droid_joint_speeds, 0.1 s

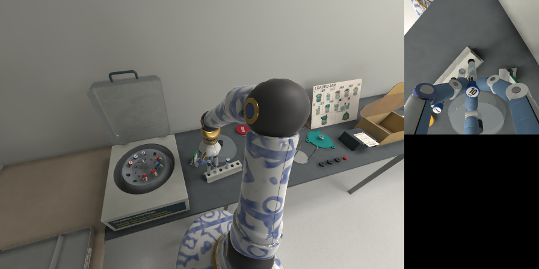R joints 25 18 24 122 -11 42 -12, 430 -26 145, 0 -1 -100, 95 32 0, 14, tips 0 -14 146, 13 8 146, -14 8 146. Torso joints 583. Base. Camera 18 128 770, 68 -20 -71, -28 -96 0

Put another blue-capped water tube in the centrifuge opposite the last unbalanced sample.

[0.10, -0.40, 0.07, -0.24, 0.27, 0.59, -0.25, 1.00, 0.000, 0.016, -0.011, -0.021, -0.014, -0.015, 0.027, -0.011, -0.015, 0.000, 0.000, 0.000, 0.00]
